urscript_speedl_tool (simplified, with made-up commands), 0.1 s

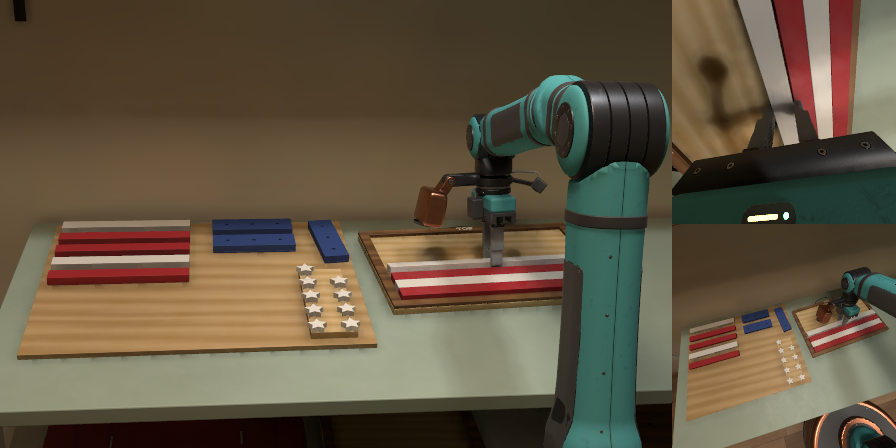R 328 784 1544, 7 97 -23, 18 -24 -95, 27. Camera 823, 2 43 90, 100 -5 0

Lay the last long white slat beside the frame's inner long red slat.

speedl(in_tool([0.000, -0.003, 0.004, 0.00, 0.00, 0.00]), a=5)
rq_move(210)
